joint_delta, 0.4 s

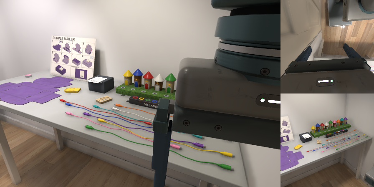R joints 5 -12 -43 127 -9 62 -43, 239 -249 1085, 0 0 -100, 0 100 0, 110. Torso joints 512. Base. Camera 115 -194 1228, 90 22 -38, 25 -97 3

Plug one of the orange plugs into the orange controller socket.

R500499500500500500500500 B581501516
